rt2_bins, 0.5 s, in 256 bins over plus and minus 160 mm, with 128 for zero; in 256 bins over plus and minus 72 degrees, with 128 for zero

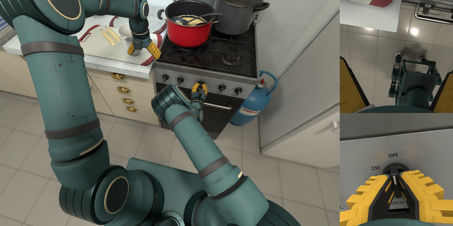R 668 -17 802, 100 0 0, 0 -100 5, 7. L 606 264 1009, 0 0 -100, 0 -100 0, 87. Camera 75 16 1475, 49 12 -86, 24 -97 0

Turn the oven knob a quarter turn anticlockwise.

0 128 129 128 40 128 128 250 128 128 128 128 128 128 1
